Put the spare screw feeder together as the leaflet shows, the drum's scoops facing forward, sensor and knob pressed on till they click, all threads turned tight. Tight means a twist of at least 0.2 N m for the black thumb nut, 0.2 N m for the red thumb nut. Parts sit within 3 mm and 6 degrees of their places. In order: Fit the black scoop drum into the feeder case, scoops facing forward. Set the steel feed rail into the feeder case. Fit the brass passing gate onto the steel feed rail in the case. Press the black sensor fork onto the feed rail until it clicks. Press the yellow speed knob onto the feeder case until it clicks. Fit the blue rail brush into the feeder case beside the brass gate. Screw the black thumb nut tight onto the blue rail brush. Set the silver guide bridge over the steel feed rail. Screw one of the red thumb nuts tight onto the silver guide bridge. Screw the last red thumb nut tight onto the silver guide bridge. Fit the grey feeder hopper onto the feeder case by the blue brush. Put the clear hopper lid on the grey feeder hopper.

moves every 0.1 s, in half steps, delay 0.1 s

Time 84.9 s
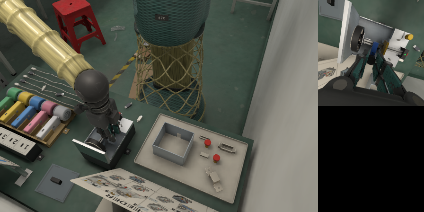C553 R455667352500600500541500591030e376564439

hold
hold
R499502503498468501500
R501500502498424501500e505556468
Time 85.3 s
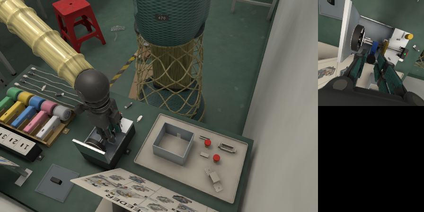C553 R455667352500600500538500592029e375565439

R501500502500400500500
R499502503501394502500
R501502502501394502500
R502500503500396500500e509560466
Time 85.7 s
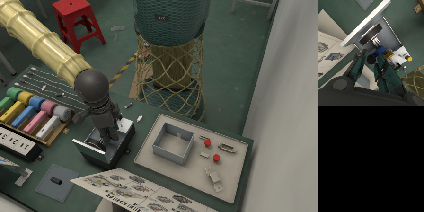C553 R455667352500600500466500594029e372571438

R501500502500398500500
R499502503500398500500
R501502502500398500500
R502500503500398500500
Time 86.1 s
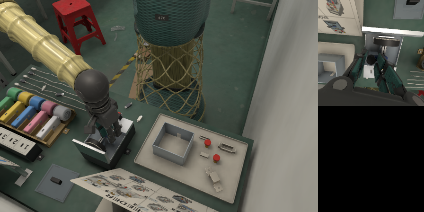C553 R455667352500600500410500544029e370576438

R502500503500398500500e514548470
R501500502498396501500
R501502502498398501500
R501500502501398502500e519548466
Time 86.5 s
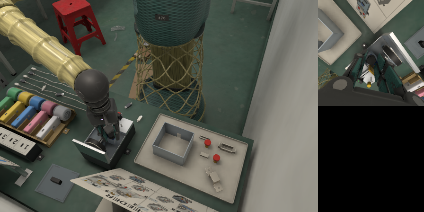C553 R455667352500600499405500469029e368580438

R501500502501398502500
R501500502500398500500
R502500503500398500500
R502500503500398500500
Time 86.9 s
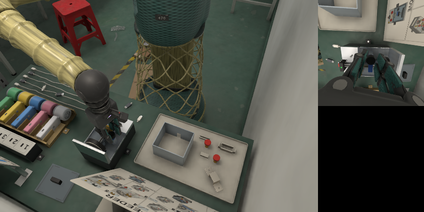C553 R455667352500600500452500412029e367584438

R503500501500420500483
R503500501500460500500
R501500502
hold
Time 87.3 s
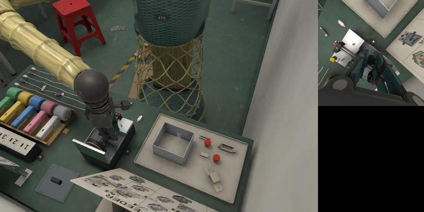C553 R455667352500600500497500400022e367585438

R501500502500524500500e524528470
R501500502500566500500
R501500502500594500500
R501500502500604500500
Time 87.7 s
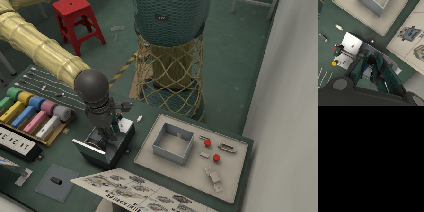C553 R455667352500600500466500406022e367584438

R501500502500604500500e528510470
R501500502500604500500
R501500502500604500500
R502500503500604500500
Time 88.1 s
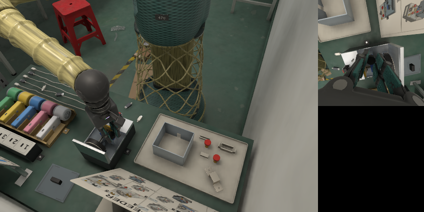C553 R455667352500600500410500457022e368580438

R502500503500606500500e526510474
R502500503499604498500
R502500503499604498500
R504500502500604500500
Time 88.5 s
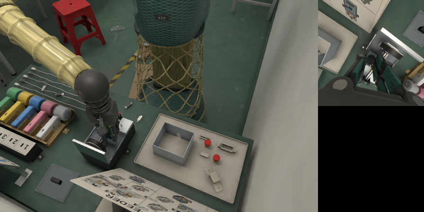C553 R455667352500600500406500533022e370576438

R504500502500604500500
R504500502499606498500e528512470
R504500502500604500500
R502500503500572500500
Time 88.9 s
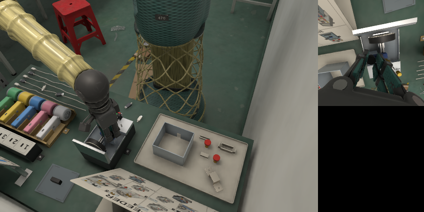C553 R455667352500600500455500589022e372572438

hold
R503500501500508500500
hold
R503500501500506500500
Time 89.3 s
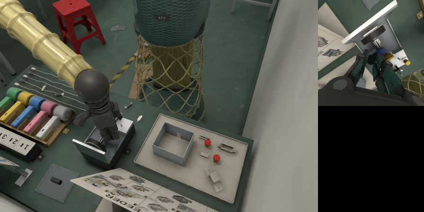C553 R455667352500600500475500597021e373571438

R504500502500536500500
R504500502499576498500
R504500502500566500500
R504500502500532500500
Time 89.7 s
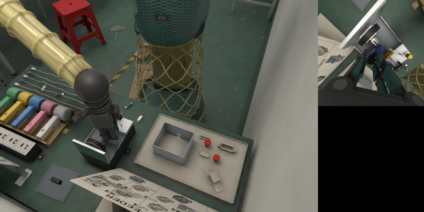C553 R455667352500600500508500600022e374568439

hold
hold
R503500501500504500510
R504500502500504500508
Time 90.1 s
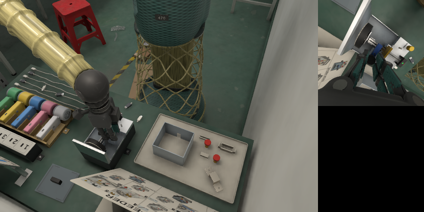C553 R455667352500600500514500599022e374567438

hold
R501500502
hold
hold
